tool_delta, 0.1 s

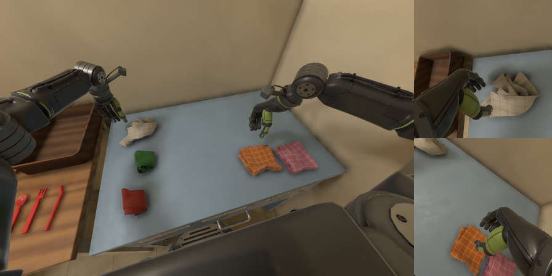R 187 401 345, -6 94 -33, -33 29 90, 36, tips 15 22 124, 21 72 125, 4 73 125, -12 72 122, -27 74 109. L -385 458 468, 28 93 -25, 72 -37 -58, 48, tips 15 -16 124, 21 -79 125, 4 -78 125, -13 -79 122, -27 -81 110. Base. Head -15 52. Camera 1376, 0 79 61, 100 0 0

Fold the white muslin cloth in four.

R506506494495513500499t500500500m500500500r500500500l500500500 L500496509500501498501t500500500i500500500m500500500r500500500l500500500 B500500500 E500500
